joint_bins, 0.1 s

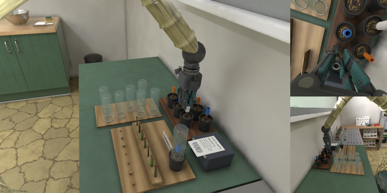R joints 122 5 -21 85 24 -40 92, 816 -462 136, 1 0 -100, 81 -59 1, 18. Torso joints 720. Base. Camera 133 -760 644, 66 51 -55, 62 -79 1

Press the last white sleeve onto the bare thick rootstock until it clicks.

126 129 128 126 128 128 128 0 128 128 128 128
